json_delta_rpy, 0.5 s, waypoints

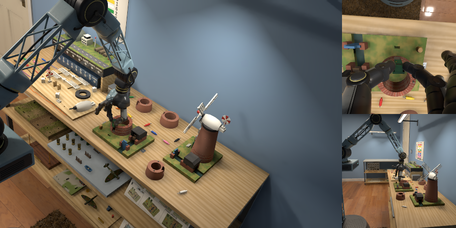R 675 -9 108, -10 6 -99, 2 100 6, 13, tips 0 -19 176, 30 94 176, 0 17 178, -30 95 177. Base. Camera -250 -865 1106, 70 41 -58, 60 -78 18

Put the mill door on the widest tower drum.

{"arm": {"position": {"x": -0.3, "y": -0.4, "z": -4.4}, "rotation": {"roll": 0.0, "pitch": 0.0, "yaw": -0.1}, "grip": 0.00, "thumb": {"thumb_x": 0.0, "thumb_y": 9.7, "thumb_z": -3.7}, "index": {"index_x": 0.0, "index_y": 0.0, "index_z": -0.1}, "middle": {"middle_x": 0.0, "middle_y": -14.0, "middle_z": -5.9}, "ring": {"ring_x": 0.0, "ring_y": -0.1, "ring_z": 0.1}}}
